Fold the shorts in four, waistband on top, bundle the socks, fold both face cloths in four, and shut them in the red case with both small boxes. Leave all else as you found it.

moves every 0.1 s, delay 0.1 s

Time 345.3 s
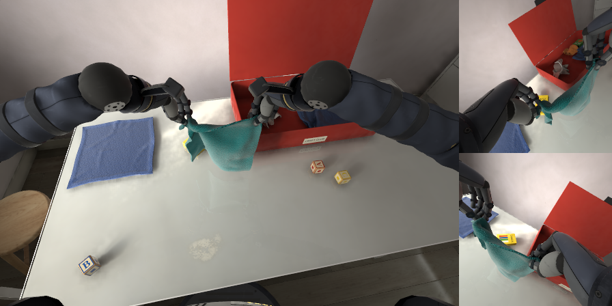C554 R516598343476597502477493597000t515541624i522551626m503546625r487547622l473549609e608573292 L472598343524597503481507402000t515456622i522440626m504447623r487448622l472446609e383570284 E500554

R500500500
hold
hold
hold
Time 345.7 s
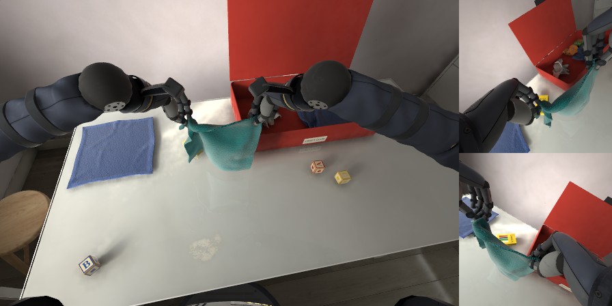C554 R516598344476597502477493597000t515541624i522551626m503546625r487547622l473549609e608573292 L472598343524597503481507402000t515456622i522440626m504447623r487448622l472446609e383570284 E500554

hold
hold
hold
hold
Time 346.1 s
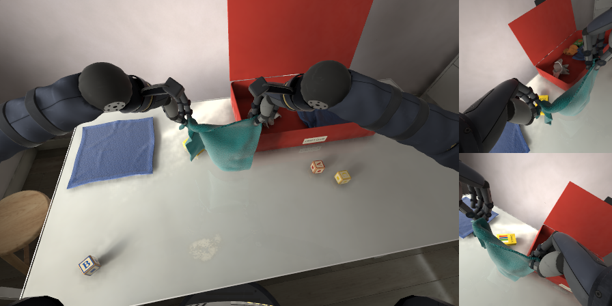C554 R516598344476597502477493597000t515541624i522551626m503546625r487547622l473549609e608573292 L472598343524597503481507402000t515456622i522440626m504447623r487448622l472446609e383570284 E500554

hold
hold
hold
hold
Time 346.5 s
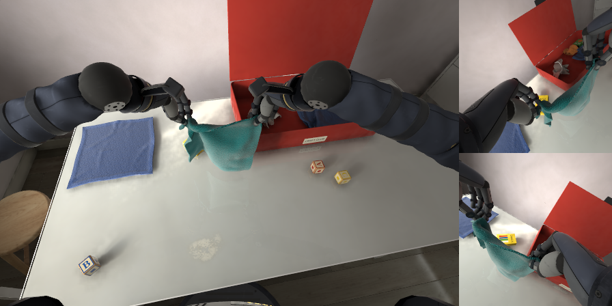C554 R516598344476597502477493597000t515541624i522551626m503546625r487547622l473549609e608573292 L472598343524597503481507402000t515456622i522440626m504447623r487448622l472446609e383570284 E500554

hold
R501502502 L500502502
R502506504500499499500 L501505504500500501500
R503510507500499498500e501499500 L501509506500500502500
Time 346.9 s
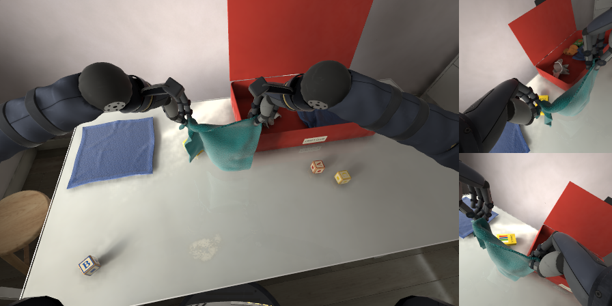C554 R516598344476597502477493597000t515541624i522551626m503546625r487547622l473549609e608573292 L472598343524597503481507402000t515456622i522440626m504447623r487448622l472446609e383570284 E500554

R503512508500500497500 L501512508500500502500
R504514508501500497500 L502515508500500503500e504503504
R504518506501499497500 L503518506501501503500e505503504
R505522503502499496500 L502521503502501504500
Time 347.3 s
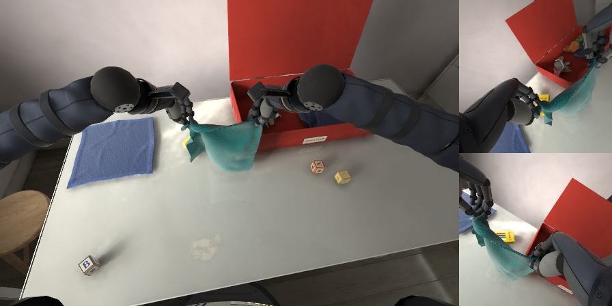C554 R518603347480598502476493597000t515541624i522551626m503546625r487547622l473549609e608573292 L472603346520598502481506402000t515456622i522440626m504447623r487448622l472446609e385572286 E500554

R505524498503499496500 L502524498503501504500
R504525492504499496500 L502525492504501504500
R504525487504498497500 L502525487504501504500
R503525484505498497500 L502525483504501504500
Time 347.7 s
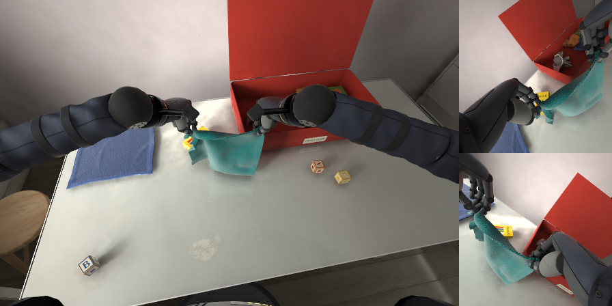C554 R520613347485599506474491596000t515541624i522551626m503547625r487547622l473549609e608577290 L473613346515599506479509403000t515456622i522440626m504447623r487448622l472446609e386576285 E500554

R502524482505499497500 L502524482504502504500
R502523481503499497500 L501523481503502503500
R502521481502499498500 L501521481502501501500
R501520481501498498500e505507490 L501520481502501501500
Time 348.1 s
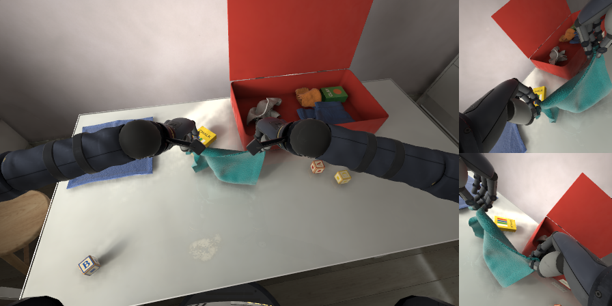C554 R521623340489599511472486595000t515541624i522551626m503547625r487547622l473549609e610583285 L473623339510599511476513404000t515456622i522440626m504447623r487448622l472446609e386581282 E500554

R501520479e504507490 L501520479
R501519478501499499500e504509489 L501519478501502501500
R502519477502499499500e504510488 L501519477501502502500
R501518477501498499500 L501518477
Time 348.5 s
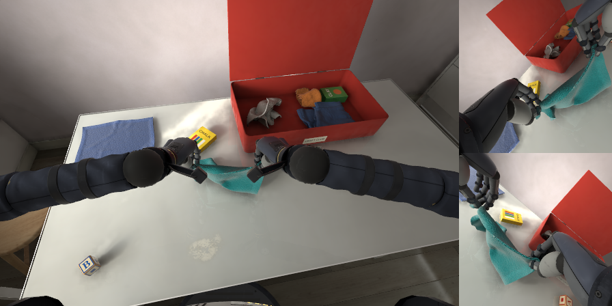C554 R522632331491599513470485594000t515541624i522551626m503547625r487547622l473549609e612587280 L474632330509599513474515405000t515456622i522440626m504447623r487448622l472446609e385586277 E500554

R501518477501498499500 L501518476501501501500
R501517476501499498500 L500517477501501501500e498507490
R501517476501499498500 L500517476501502501500
R500517477500498499500 L500517477500502502500
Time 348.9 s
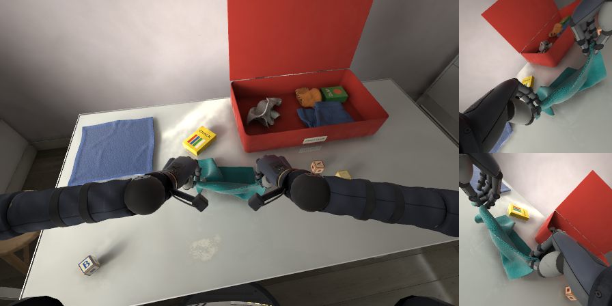C554 R522640321493599515467484593000t515541624i522551626m503547625r487547622l473549609e614591275 L474639320507599515472516405000t515456622i522440626m504447623r487448622l472446609e384590273 E500554

R500517477499498499500 L501517477499502502500
R500516477499498498500 L501516477499502502500
R500516476499498498500 L501516476499502501500
R500515475499498498500e501506491 L500515475499502501500
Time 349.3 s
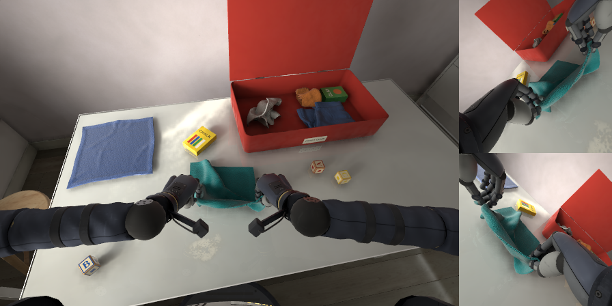C554 R522646312494599514465485592000t515541624i522551626m503547625r487547622l473549609e614595270 L474646311505599514469515406000t516456622i522440626m504447623r487448622l472446609e384594268 E500554

R501515475499498498500e501506491 L500514475499502502500
R501513475499498498500e501506491 L501513475498502502500
R501513475498498498500 L502512475498502502500
R500511477498498498500 L501511477498502502500e501505494
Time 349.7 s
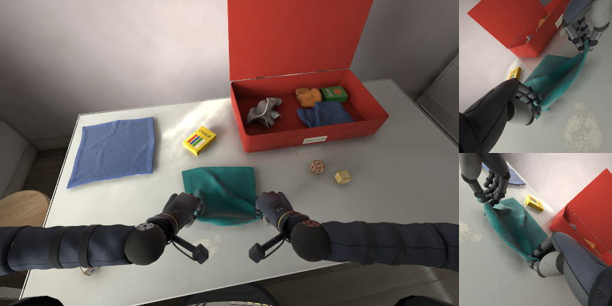C554 R523653301497599513462487591000t515541624i522551626m503547625r487547622l473549609e615597266 L475653300503599512466513407000t516456622i522440626m504447623r487448622l472446609e384597264 E500554

R500509480498498498500 L500509480498502502500e501503496
R500507483498498498500 L500507483498502501500
R500505486499498499500 L500506486498502501500
R500504489499498499500 L500504489
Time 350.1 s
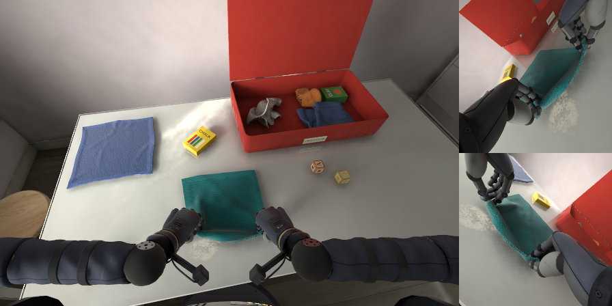C554 R523657292499600510459491591000t515541624i522551626m503547625r487547622l473549609e614600263 L475657291501600510463509408000t516456622i522440626m504447623r487448622l472446609e384599261 E500554

R500503492 L500502492500501501500
L500501496
L500501499
R501500500
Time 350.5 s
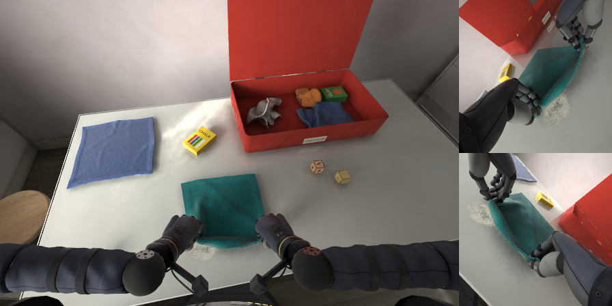C554 R523658288500600509457492590000t515541624i522551626m503547625r487547622l473549609e614601261 L475658287500600509461508408000t516456622i522440626m504447623r487448622l472446609e384600260 E500554

hold
hold
R500500500
L500499500
R500497501 L500497500499500500500
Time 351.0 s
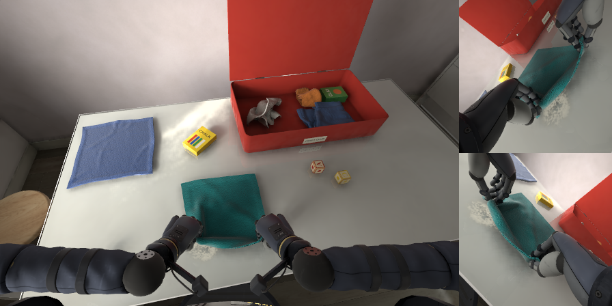C554 R523658288500600509457492590000t515541624i522551626m503547625r487547622l473549609e615600261 L475658287500600509461508408000t516456622i522440626m504447623r487448622l472446609e384600260 E500554

R500494501499500500500 L500495501
R500491502 L500493502499499500500
R499488503499500499500 L500491502
R499485505498500499500 L499488504498499501500
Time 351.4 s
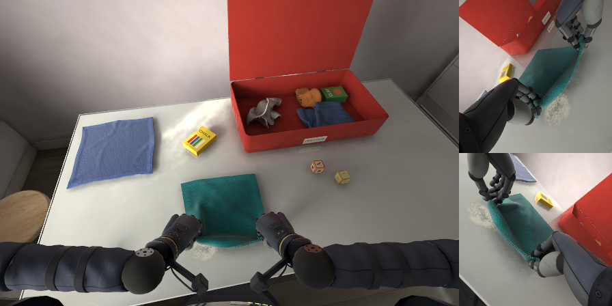C554 R523656289500600508457492590000t515541624i522551626m503547625r487547622l473549609e615600262 L475656287500600508462507408000t516456622i522440626m504447623r487448622l472446609e384600260 E500554

R499484507497500499500 L499487506497499501500
R499483511496501499500 L499487508496498501500
R499484514495501498500e495492520 L499487511495497501500
R498485519494501497500 L498488515494496501500e502492516
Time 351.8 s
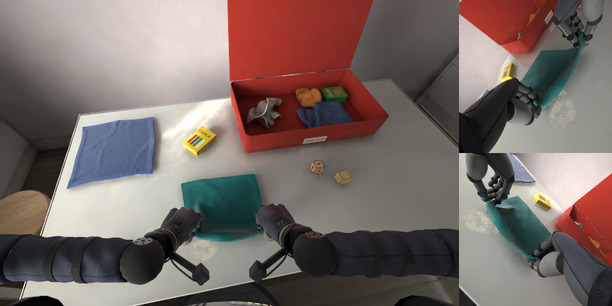C554 R523651291501600505458496590000t515541624i522551626m503547625r487547622l473549609e614598266 L474652289499600505463504407000t516456622i522440626m504447623r487448622l472446609e384599263 E500554

R497487523493500497500 L498490518493496501500e503491517
R497490524493501497500 L497493518492496501500e503491515
R497493523493501498500 L497495517492496501500e504493514
R498495522493501498500 L498496517493495502500e505495514
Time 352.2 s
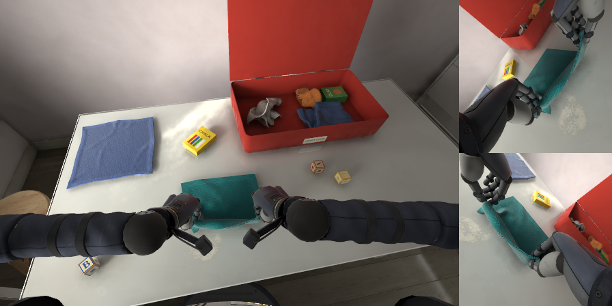C554 R522644300505600495459507591000t515541624i522552626m503547625r487547622l473549609e611594275 L474647296498600493469493405000t516456622i522441626m504447623r487448622l472446609e386595269 E500554

R498496522493501497500 L498496517493495502500
R498497523493501497500 L498497517492496501500
R497498523493501497500 L497499518492496501500
R497500523493501497500 L497500517493495501500
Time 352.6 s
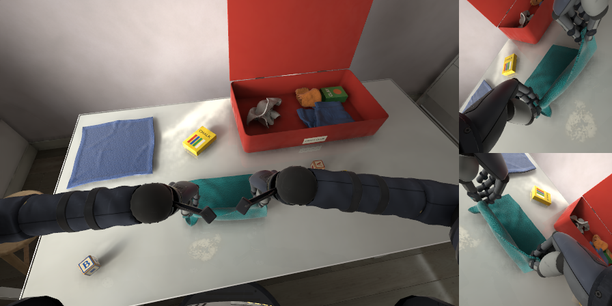C554 R521642309509598484461518590000t515541624i522552626m503547625r487547622l473549609e607591283 L473645303496598482476482405000t515457622i522441626m504447623r487448622l472446609e388593275 E500554

R497501522493501498500 L498501517493495501500
R498502522493501498500 L498502517492496502500
R498504522493501497500 L497503517492496502500
R498505523493501497500 L497505517493496501500
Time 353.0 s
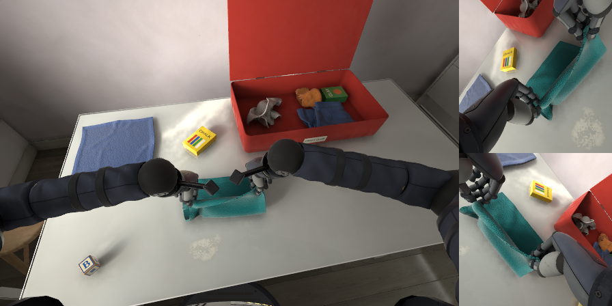C554 R520643318512596473463529588000t515541624i522552626m503547625r487547622l473549609e602590288 L472646310496596471482471406000t515457622i522441626m504447623r487448622l472446609e390592279 E500554

R498507523493501497500 L497506517493496501500
R498509523493501497500 L497507517493495501500
R498512523493501498500 L497509517493495502500i498514495
R498515520494501498500e484499510 L497512515493496502500
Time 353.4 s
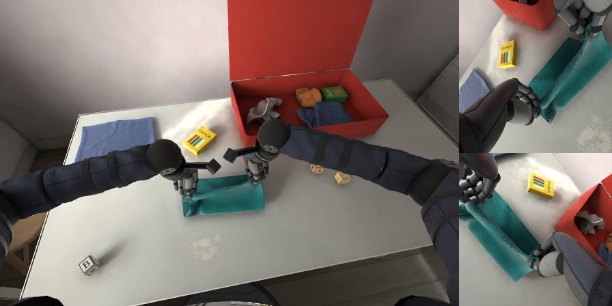C554 R519645328516592463466540585000t515541624i522552626m503547625r487547622l473549609e595589294 L471648316497592460489460409000t515457622i522441626m504447623r487448622l472446609e394592283 E500554

R499517517495501498500 L498513513494497501500
R499517512497500498500 L498514509496498501500
R500517508498500499500 L498513506498498501500
R500516505499500499500 L498512503499499500500
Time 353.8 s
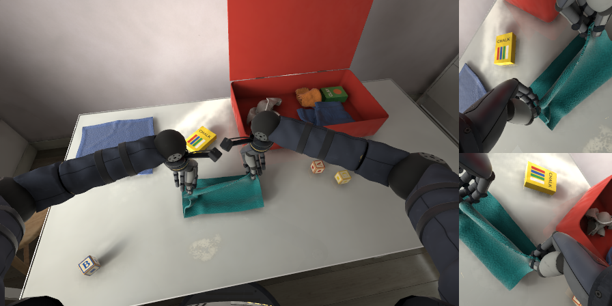C554 R518652335517588455468548582000t515541624i522552626m503547625r487547622l473549609e588590297 L470653322497588452494452413000t514457622i521441626m504447623r487448622l472446609e398593285 E500554

R501514503499500499500 L499511502499499500500
R500511502 L500509501e502500502
R500508501499500500500 L500507501
L500503500500500500500
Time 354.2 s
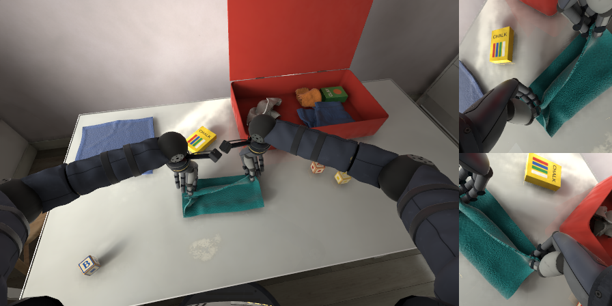C554 R518657336518587454468550581000t515541624i522552626m503547625r487547622l473549609e585592297 L470657323498587450496450414000t514457622i520441626m504447623r487448622l472446609e399594286 E500554

hold
hold
L500500500
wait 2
L498500500
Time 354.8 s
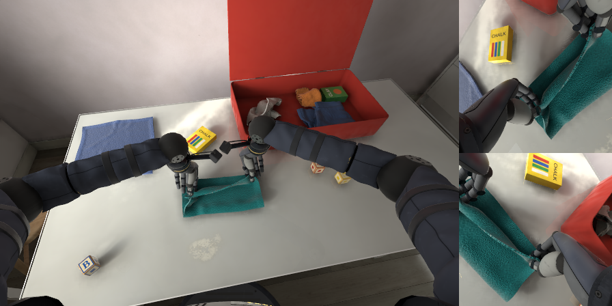C554 R518658337518586453468550580000t515541624i522552626m503547625r487547622l473549609e585592297 L470659323498587450496450414000t514457622i520441626m504447623r487448622l472446609e399594286 E500554

L495500499
L494500499
L495500499m500502500
L496500499
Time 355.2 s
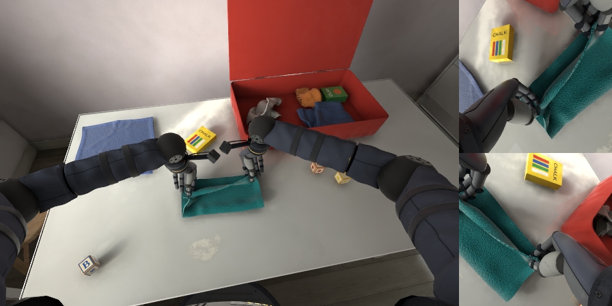C554 R518658337518586453468550580000t515541624i522552626m503547625r487547622l473549609e585592297 L468658323498587450496450413000t514456622i520441626m504447623r487448622l472446609e398594285 E500554

Ll500501500
Lt503483493r500501500
hold
Ri497483493 Lt503484493
Rt501513494i498490496m501500499r500505500l499505500 Lt503492496i500509497m500497501r500496500l500496501
Rt500497499i499505500m500512501r500510500l498510501 Lt501506500i500500499m500490502r500489500l499491501
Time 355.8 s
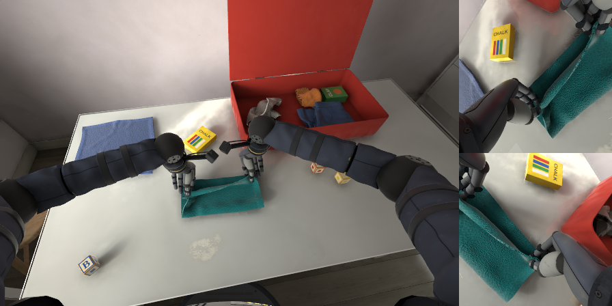C554 R518658337518586453468550580000t515541624i522552626m503547625r487547622l473549609e585592297 L467658323498587450496450413000t514456622i520441626m504448623r487449622l472447609e397594285 E500554

Rt500486500i499514499m500519501r499518500l499516500 Lt501516502i500493500m500486502l500487500
Rt500485501i499517499m500517501r500513500l500516500 Lt500517502i500491500m500488501r500488500l501491500
Rt500485501i499517498m501515500r501509500l502507499 Ll501492500
R500500500t500495500i499511497m501510499r501505500l501505499 Li500497500
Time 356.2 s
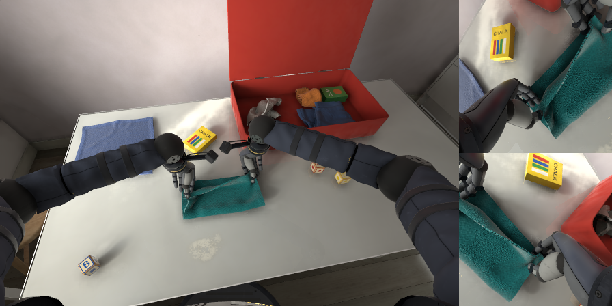C554 R518659337518586453468550580017t515531624i521562626m503563625r487563622l472565610e585592297 L467659323498587450496450414019t515469624i521435626m504435625r487437622l472435609e397594285 E500554

Rm501507499 Lt500501500
Rt500502500
Ri500500501m500501500
Ri501498501m500499501
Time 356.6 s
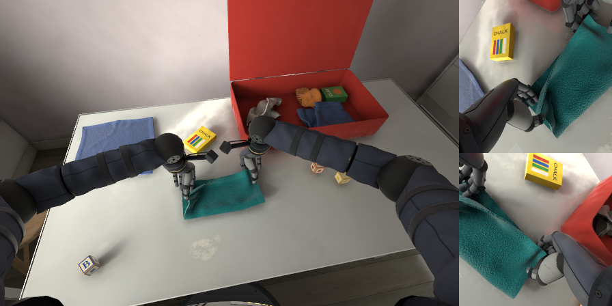C554 R518659337518586453468550580032t515526624i520573623m505572624r488568622l473570609e585592297 L467659323498587450496450414027t515474624i521432626m504432625r487432622l472430610e397594285 E500554

Ri501497501m500498501
Ri500497501m500498501
Ri500497501m500498501
R500500500t500502500i500503501m500501500r500499500l500499500 L500500501t500501500m500499500r500499500l500499499
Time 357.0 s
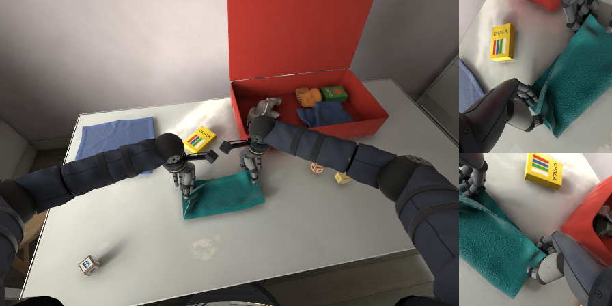C554 R518659337518586453468550580028t515526624i521570625m505570625r488568622l473570609e585592297 L467659323498587450496450414026t515474624i521432626m504432625r487432622l472430610e397594285 E500554

R500500502t501508499i501500500m500499500r500498500 L499500503
R500499505t500498500i500499500m499499500r500501500l500501500 L498499507l500499500
R499498508i500498500 L497498511
R499497510t499492501i500502501m500502500r500505500l500505500 L496497513t500503500i500497500m500497500r500497500l500497500
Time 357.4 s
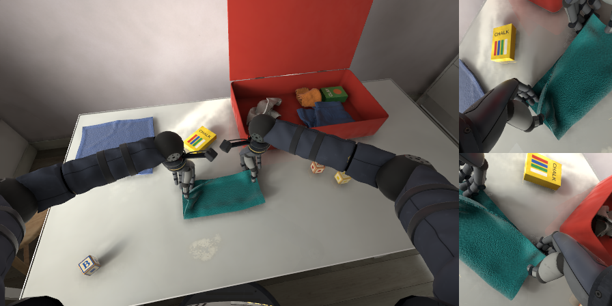C554 R518658338518586453469551580025t515529624i521569625m504569625r488567622l473570609e584592298 L467658325498587450496450414028t515474624i521432626m504432625r487431622l472429609e398593285 E500554

R500495511502500500500t500495500 L495496514501501500500l500497500
R501493512503499501500i500502500 L494494515502502500500i500497500
R502490511505497502500m500501500 L494491514505505500500
R503488509506496503500t500497500i500503500m500504500r500503500l500503500 L493489513507506499500t500504500i500496500m500497500r500496500l500497500
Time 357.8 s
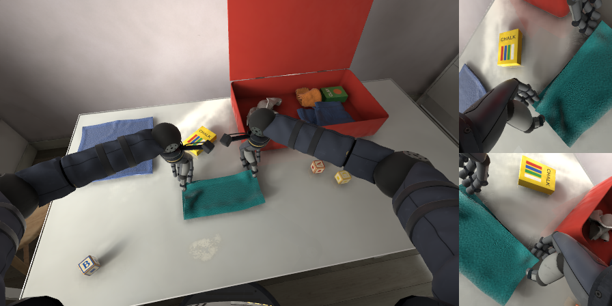C554 R518656343518588456467548581033t515523624i521571626m504571625r488572622l473574609e583591299 L464656331497588452494452413033t515477624i521429626m504429625r487429622l472426609e398592287 E500554

R504487506506495503500t500497500m500503500 L493488509507507499500i500497500
R504487503506494503500 L495487505506508499500
R504488500506494503500 L496488501506508499500
R504489499505493503500 L497489499506508498500
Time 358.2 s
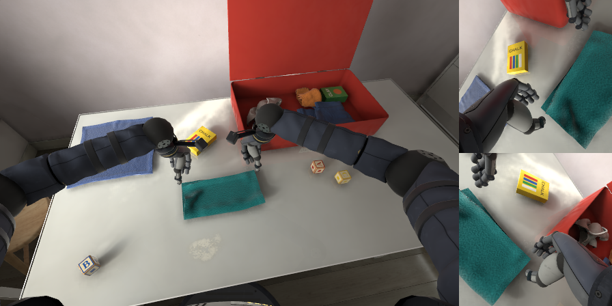C554 R519652346517592464460540582039t515520624i521574626m504574625r488574622l473577609e587589298 L462652335494591460485460410039t515480624i521426626m504426625r487425622l472424609e395589286 E500554

R504489498504493503500 L497489498505508498500
R504489498504493503500 L497489499505509498500
R503489498505493503500 L497489499505509498500
R504489497505493503500e513493496 L498489498505509498500
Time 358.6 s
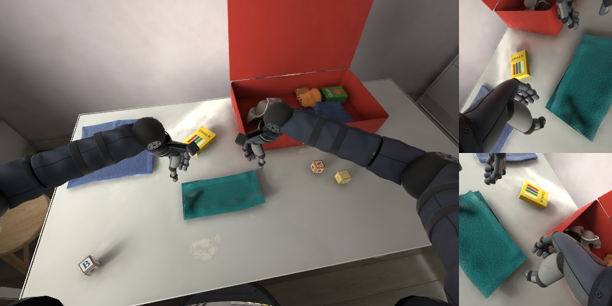C554 R521646345516595473449531580039t515520624i521574626m504574625r488574622l473577609e593587296 L460647335491595470471469410040t515481624i521426626m504426625r487425622l472424609e390587283 E500554

R504490496504493503500 L498489498505508498500
R504490496504493503500 L498489499505508498500
R503490495504493504500 L498490499505508498500
R503490494504493504500 L499490498505508498500
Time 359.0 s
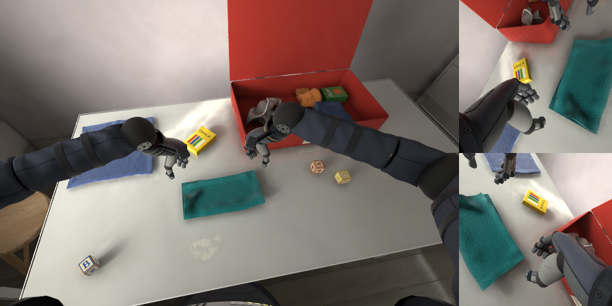C554 R522642344514597482439523576039t515520624i521574626m504574625r488574622l473577609e599585294 L459642334491597478459476412040t515481624i521426626m504426625r487425622l472424609e386584280 E500554

R503492493504493503500 L499491498504508498500
R503493494503494502500 L500492498503507498500
R502494494503496502500 L500493499503505498500
R502495495502497502500 L500495499503504499500
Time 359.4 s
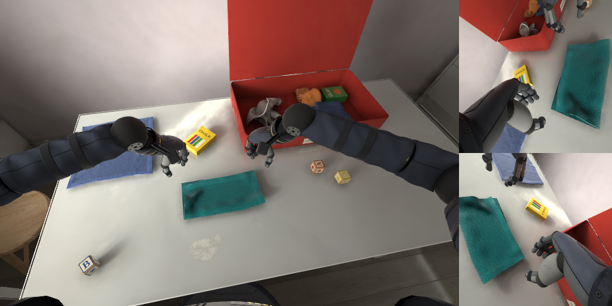C554 R523639342512599488431517571039t515520624i521574626m504574625r488574622l473577609e604584291 L459639334492599485449483416040t515481624i521426626m504426625r487425622l472424609e383582278 E500554

R502497496501497501500 L499497499502503499500
R501498497501498501500 L499498499501502499500
hold
L500499500500501500500
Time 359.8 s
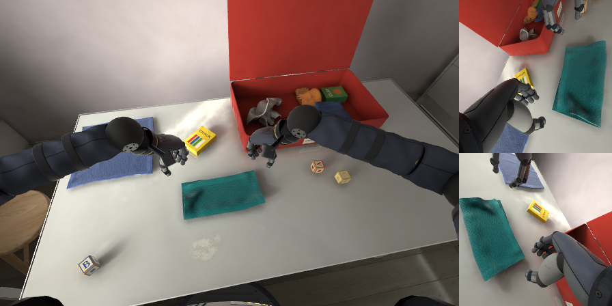C554 R524637340510599491429514569039t515520624i521574626m504574625r488574622l473577609e606583289 L459637334493599488445486417040t515481624i521426626m504426625r487425622l472424609e381581276 E500554

hold
hold
R500499499500498500500
R500499498500497500500 L500499499501500500500
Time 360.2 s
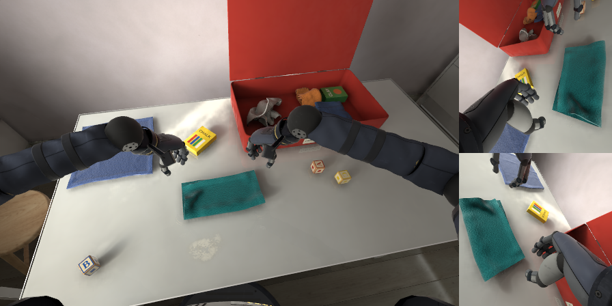C554 R524637340510599491429514569039t515520624i521574626m504574625r488574622l473577609e606583289 L459637334492599488445486418040t515481624i521426626m504426625r487425622l472424609e381581276 E500554

R501500498501496501500 L499499499
R500501497501495502500 L498498500501501499500
R500501496501493502500 L497498500501502499500
R500501495501492502500 L495497500501502499500
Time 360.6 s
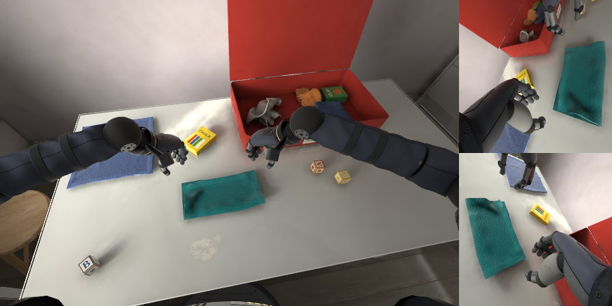C554 R524638339509599492424512564039t515520624i521574626m504574625r488574622l473577609e607583288 L458637334493599490444487418040t515481624i521426626m504426625r487425622l472424609e380581276 E500554

R500502494501490502500 L493496500502502499500
R500503494501489503500 L491495499502501499500
R500504494501488503500 L490495499502502499500
R500505494501488503500 L488495500502502498500
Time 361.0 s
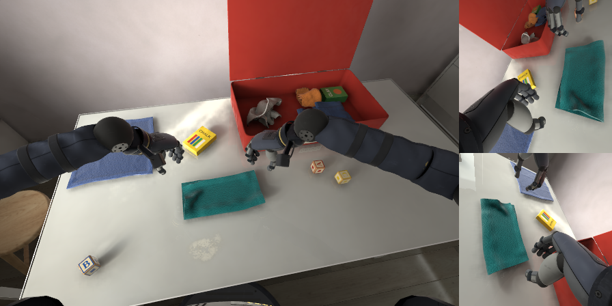C554 R524639337506600495415508552039t515520624i521574626m504574625r488574622l473577609e609583286 L455635334494600492442490419040t515481624i521426626m504426625r487425622l472424609e378579273 E500554

R500505494501489503500 L487495500502502498500
R499506495501489503500 L486495500502502499500
R499507495501488503500 L485495500501502499500
R499507494501488503500 L484495500501502499500
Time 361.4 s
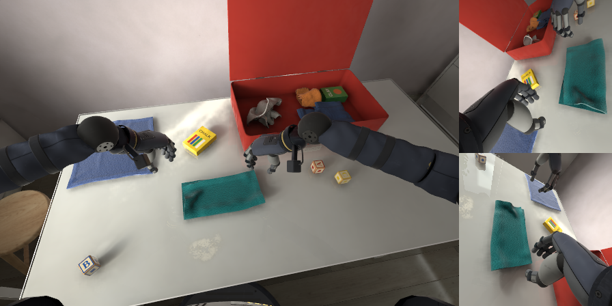C554 R523641335503600497407503536039t515520624i521574626m504574625r488574622l473577609e610584285 L450633334496600495439494421040t515481624i521426626m504426625r487425622l472424609e374576269 E500554

R499507495501488503500 L483494500502502498500
R499507495501488503500 L482494500502502498500
R499508495501489503500 L481494500502502499500
R499509496502489503500 L481494501502502499500
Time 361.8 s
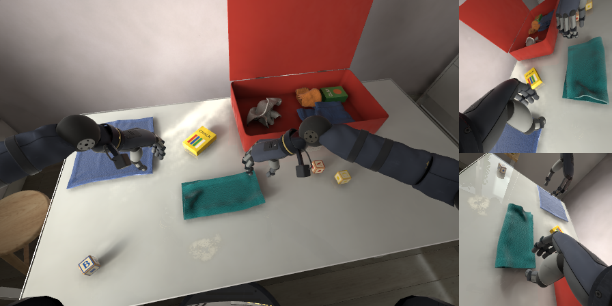C554 R523644333499600499402499519039t515520624i521574626m504574625r488574622l473577609e610585284 L443630334498600498437497423040t515481624i521426626m504426625r487425622l472424609e370572263 E500554

R499509496501488503500 L481494501502502498500
R499509496501488503500 L480494501502503498500
R498512496500488502500 L478493501502504498500
R498514496500488502500e492505504 L475493502502505498500
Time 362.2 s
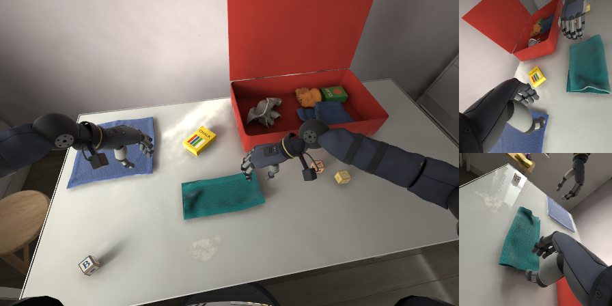C554 R522648331494600500400494502039t515520624i521574626m504574625r488574622l473577609e609587283 L434628334501600501433501425040t515481624i521426626m504426625r487425622l472424609e367568257 E500554

R498514497500489501500 L475493503502504498500
R499513498500491501500 L477494503502504498500
R499512498500492501500 L480495502501503499500
R499510499500494501500 L483496502501502499500
